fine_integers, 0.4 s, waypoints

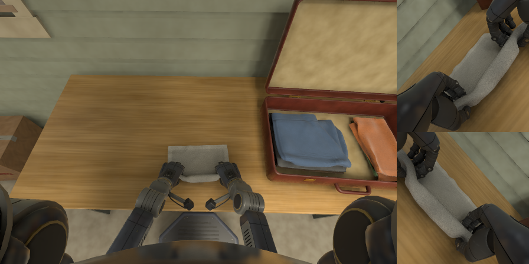R 315 -88 818, 14 0 -99, 94 31 13, 11, tips 16 39 122, 21 64 125, 4 66 124, -12 63 122, -27 65 109. L 311 87 820, 13 0 -99, -95 30 -12, 8, tips 17 -38 122, 21 -61 124, 4 -62 125, -13 -60 122, -28 -63 109. Base. Head 1 60. Camera 97 2 1560, 50 1 -87, 2 -100 0
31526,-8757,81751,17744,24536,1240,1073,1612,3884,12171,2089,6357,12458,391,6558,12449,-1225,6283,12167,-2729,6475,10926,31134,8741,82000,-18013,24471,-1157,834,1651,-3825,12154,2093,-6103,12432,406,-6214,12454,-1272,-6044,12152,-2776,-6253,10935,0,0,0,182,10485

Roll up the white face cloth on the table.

31596,-8724,81757,17790,24590,1165,1737,1573,3302,12310,2114,6517,12515,392,6640,12496,-1227,6260,12166,-2786,6360,10926,31123,8744,81968,-18015,24479,-1143,1119,1529,-3502,12286,2100,-6058,12508,406,-6163,12456,-1272,-5764,12153,-2780,-5961,10935,-2,31,2,198,10463
